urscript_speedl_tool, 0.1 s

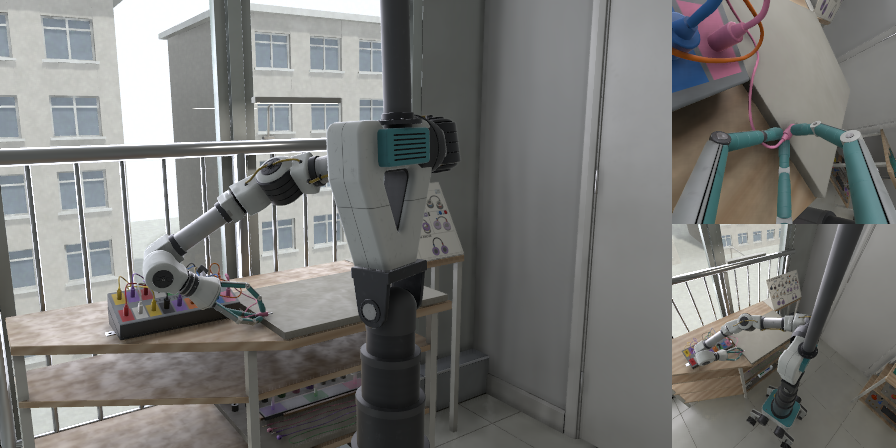R -211 508 1416, 71 55 45, 70 -41 -59, 9, tips 0 -8 199, 15 8 199, -6 4 199. Base. Camera 533, 0 18 98, 100 1 0

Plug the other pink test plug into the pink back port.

speedl(in_tool([0.000, 0.000, 0.000, 0.00, 0.00, 0.00]), a=5)
rq_move(255)
set_thumb([0.000, 0.000, 0.000])
set_index([0.000, 0.000, 0.000])
set_middle([0.000, 0.000, 0.000])
set_base([0.000, 0.000, 0.00])
